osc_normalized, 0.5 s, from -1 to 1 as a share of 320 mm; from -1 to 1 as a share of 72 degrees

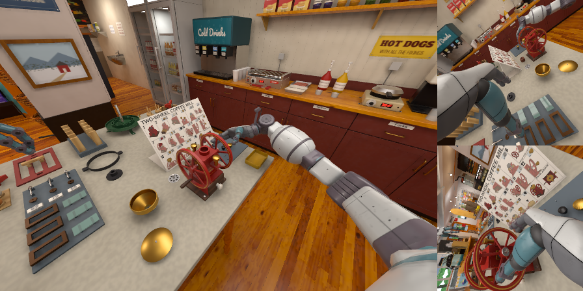R 741 -274 178, -48 87 -6, 80 41 -43, 119, tips 22 -12 152, 33 126 155, 9 129 155. L 703 424 336, 1 0 -100, -44 90 -1, 119, tips 22 14 152, 33 -128 154, 9 -130 155. Base. Head -22 37. Camera 211 -33 600, 74 -30 -61, -38 -93 0

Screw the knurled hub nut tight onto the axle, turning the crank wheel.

[0.207, -0.155, -0.024, -0.418, -0.209, -0.019, -0.41, -0.001, 0.054, 0.002, -0.002, -0.048, 0.002, 0.000, -0.055, 0.000, 0.000, 0.000, 0.000, 0.000, 0.000, 0.000, -1.00, 0.000, 0.000, 0.000, 0.000, 0.000, 0.000, 0.000, 0.000, 0.000, 0.000, 0.000, 0.000, 0.000, 0.000]
